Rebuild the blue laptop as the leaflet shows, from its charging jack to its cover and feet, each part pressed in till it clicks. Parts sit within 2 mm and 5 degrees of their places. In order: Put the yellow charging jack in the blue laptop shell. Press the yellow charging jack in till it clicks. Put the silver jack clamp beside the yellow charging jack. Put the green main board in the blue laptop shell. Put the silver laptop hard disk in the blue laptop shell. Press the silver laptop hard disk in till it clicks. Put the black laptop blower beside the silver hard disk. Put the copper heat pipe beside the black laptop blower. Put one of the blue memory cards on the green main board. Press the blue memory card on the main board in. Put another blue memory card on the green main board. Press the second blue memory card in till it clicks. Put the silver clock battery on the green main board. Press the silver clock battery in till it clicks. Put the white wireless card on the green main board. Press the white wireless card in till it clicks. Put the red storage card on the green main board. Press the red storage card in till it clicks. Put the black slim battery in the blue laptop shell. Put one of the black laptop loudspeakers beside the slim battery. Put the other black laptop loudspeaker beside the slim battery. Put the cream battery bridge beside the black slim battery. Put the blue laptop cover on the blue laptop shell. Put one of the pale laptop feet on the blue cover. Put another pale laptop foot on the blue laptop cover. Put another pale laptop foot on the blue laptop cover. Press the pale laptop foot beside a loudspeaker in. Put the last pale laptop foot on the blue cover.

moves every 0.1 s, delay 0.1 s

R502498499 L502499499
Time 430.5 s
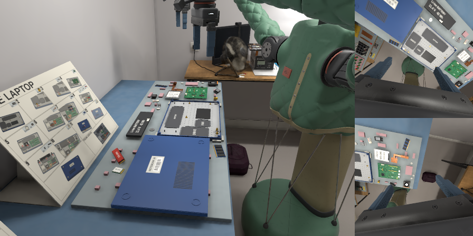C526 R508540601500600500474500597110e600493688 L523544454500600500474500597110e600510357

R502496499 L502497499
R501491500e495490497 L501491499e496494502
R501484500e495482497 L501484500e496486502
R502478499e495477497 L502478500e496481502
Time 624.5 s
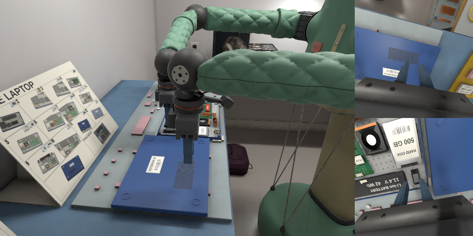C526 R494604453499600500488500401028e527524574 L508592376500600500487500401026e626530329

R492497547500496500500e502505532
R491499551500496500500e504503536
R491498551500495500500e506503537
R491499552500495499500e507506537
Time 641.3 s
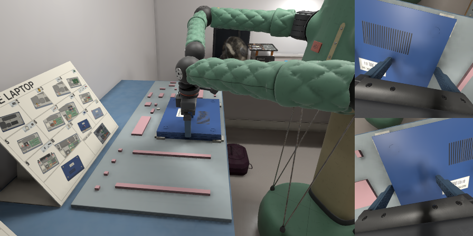C526 R520610509498599487487487402110e544528637 L512610453502599514487514402110e593538350

R501502500 L501502500
hold
hold
R501502500 L501501500
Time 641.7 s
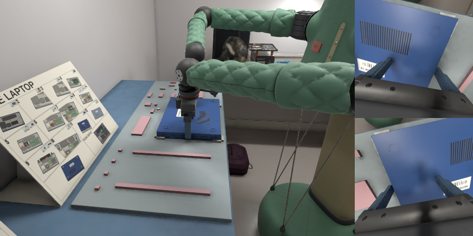C526 R520611509498599486487486402110e544529637 L512611452502599514487514402110e593539350

R501503500 L501503500
R501505500 L501504500
R501506500 L501506500
R501506500
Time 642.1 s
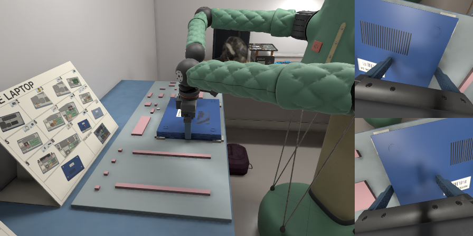C526 R520612509498599485487485402110e544530638 L512612452502599515487515402110e593539350

hold
R501503500 L501503500
R501501500 L501501500
R501499500e495497491 L501499500
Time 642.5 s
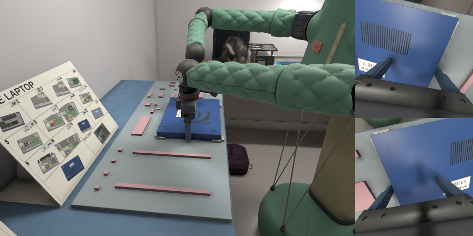C526 R520612509498599484487484402110e545530638 L512612453502599516487516402110e594540350

R501498500 L501498500
R501498500 L501498500
L501498500
hold
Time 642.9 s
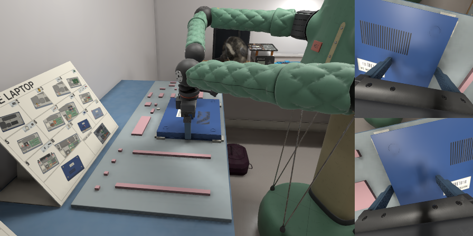C526 R520612509498599486487486402110e544529637 L512612452502599515487515402110e593539350

hold
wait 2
L502499499
hold
R501499499
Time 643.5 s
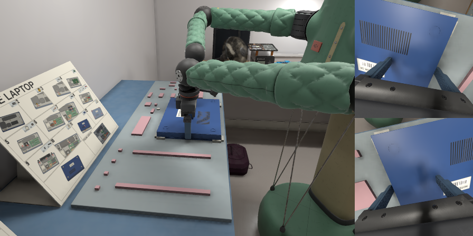C526 R520612509498599486487486402110e544528637 L512612452502599514487514402110e593538350

hold
R501499500
R501497501 L501497500
R501488501 L501488500
